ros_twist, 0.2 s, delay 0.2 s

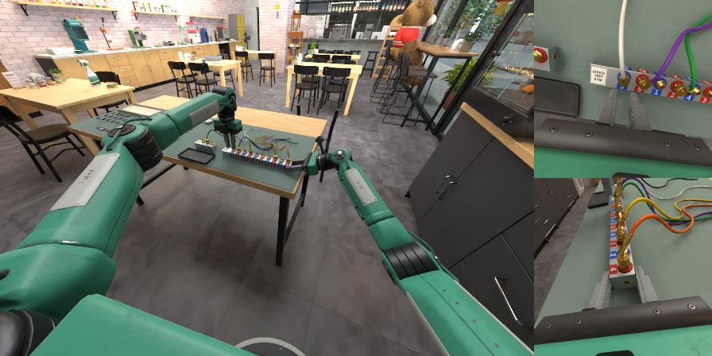R 768 90 20, 11 92 -38, 99 -12 0, 35. L 786 369 68, -1 0 -100, -12 -99 0, 18. Camera 138 24 473, 74 20 -64, 26 -97 0

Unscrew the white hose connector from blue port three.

right_twist: {linear: {x: 0.000, y: 0.000, z: 0.000}, angular: {x: 0.00, y: 0.00, z: 0.00}}
right_gripper: {position: 0.024}
left_twist: {linear: {x: 0.040, y: -0.003, z: -0.023}, angular: {x: 0.02, y: -0.02, z: -0.02}}
left_gripper: {position: 0.021}
